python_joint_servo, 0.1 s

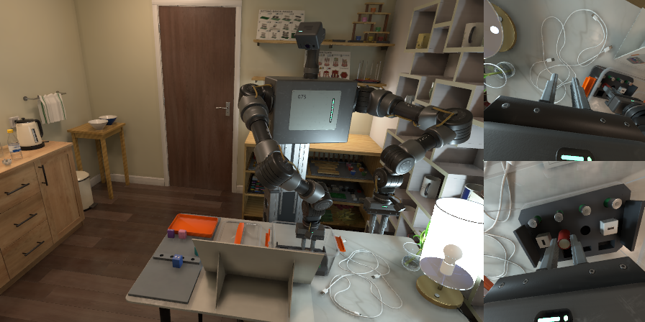R joints 63 1 -123 92 -57 -28 17, 329 -47 68, 0 0 -100, -27 -96 0, 24. L joints 87 23 -118 112 -60 -17 -17, 448 158 233, 8 -5 -100, -23 -97 3, 26. Torso joints 922. Base. Camera 1248 -516 838, -92 18 -36, 18 98 3
right.servo_j([1.102, 0.018, -2.150, 1.606, -0.996, -0.486, 0.291])
right.gripper.move(0.024)
left.servo_j([1.520, 0.395, -2.062, 1.946, -1.049, -0.303, -0.304])
left.gripper.move(0.026)
torso.move(0.922)
base.move(0.000, 0.000, 0.000)

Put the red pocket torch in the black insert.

right.servo_j([1.092, 0.016, -2.155, 1.590, -0.986, -0.489, 0.277])
right.gripper.move(0.000)
